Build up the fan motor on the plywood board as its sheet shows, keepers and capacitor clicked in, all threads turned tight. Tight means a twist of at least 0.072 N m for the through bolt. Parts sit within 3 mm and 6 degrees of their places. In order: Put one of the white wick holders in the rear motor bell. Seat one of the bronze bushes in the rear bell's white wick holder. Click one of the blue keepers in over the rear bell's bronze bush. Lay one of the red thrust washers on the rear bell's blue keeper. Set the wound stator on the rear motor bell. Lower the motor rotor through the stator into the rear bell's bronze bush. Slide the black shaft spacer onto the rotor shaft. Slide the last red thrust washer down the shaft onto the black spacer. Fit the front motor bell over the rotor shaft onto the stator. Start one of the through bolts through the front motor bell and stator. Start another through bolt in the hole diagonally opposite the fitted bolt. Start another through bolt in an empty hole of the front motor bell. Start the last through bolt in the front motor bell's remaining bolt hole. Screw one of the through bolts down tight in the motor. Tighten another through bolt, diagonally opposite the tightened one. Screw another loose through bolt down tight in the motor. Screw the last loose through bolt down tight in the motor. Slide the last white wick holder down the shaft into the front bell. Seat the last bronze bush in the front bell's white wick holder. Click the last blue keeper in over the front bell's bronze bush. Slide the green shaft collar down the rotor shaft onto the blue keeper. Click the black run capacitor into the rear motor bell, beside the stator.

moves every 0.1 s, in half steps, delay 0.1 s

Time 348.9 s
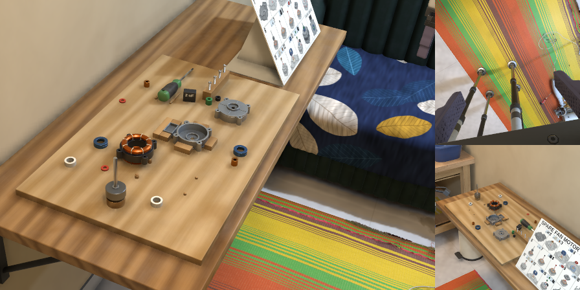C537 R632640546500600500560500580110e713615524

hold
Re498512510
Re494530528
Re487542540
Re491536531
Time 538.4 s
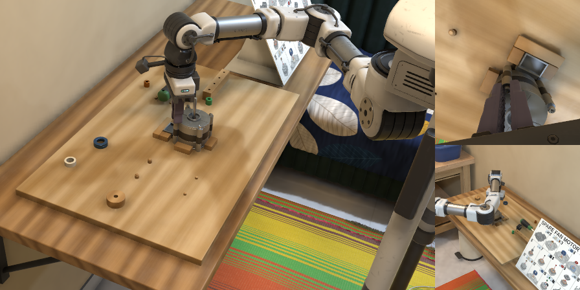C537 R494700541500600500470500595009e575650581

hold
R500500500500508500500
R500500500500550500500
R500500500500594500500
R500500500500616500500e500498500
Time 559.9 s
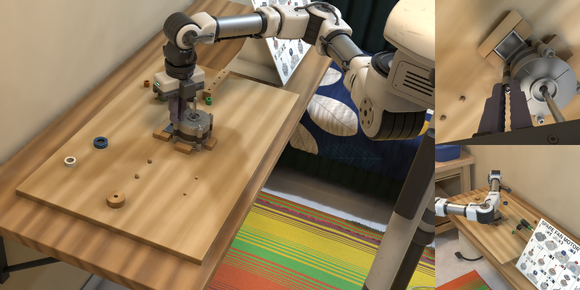C537 R494700541500600500586500551008e575648581

R500500500501622502500
R500500500501622502500
R501500502500622500500
R501500502500622500500e503496501
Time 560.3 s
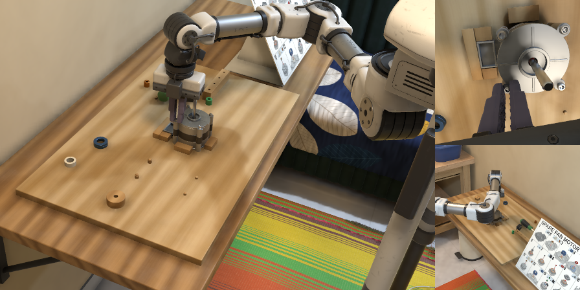C537 R494700541500600500594500465008e575647581

R501500502502624499500
R500500500502624499500
R500500500500468500500
hold
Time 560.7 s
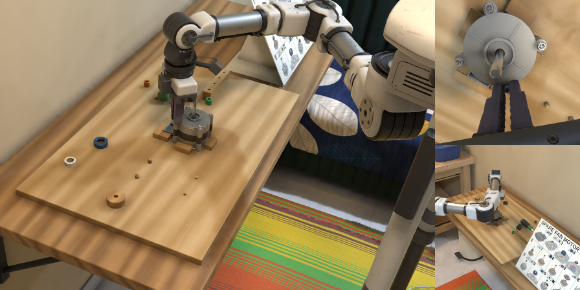C537 R494700541500600500532500405008e575646581

hold
hold
hold
R500500500500552500500
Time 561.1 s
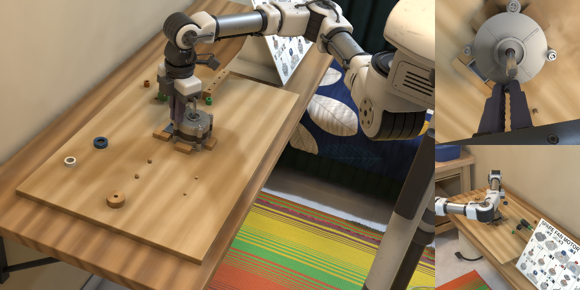C537 R494700541500600500564500423008e575646581

R500500500500600500500
R500500500500622500500e503496501
R500500500500624500500
R500500500500624500500
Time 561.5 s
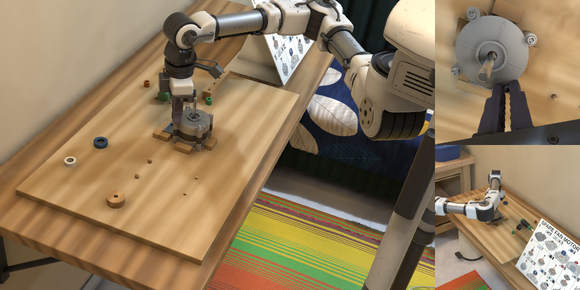C537 R494700541500600500512500401008e576645581

R500500500500624500500
R500500500500624500500
R500500500500616500500e503494501
R500500500500574500500
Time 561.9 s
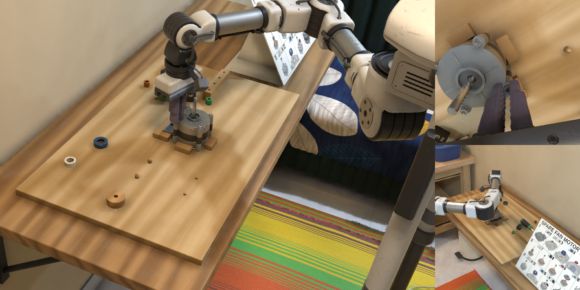C537 R494700541500600499430499429008e576642581

hold
hold
R500500500500502500500
hold
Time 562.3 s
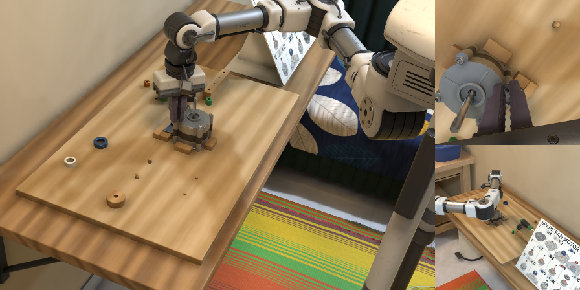C537 R494700541500600499411500455008e576642581

hold
R500500500500500500512
hold
hold
hold
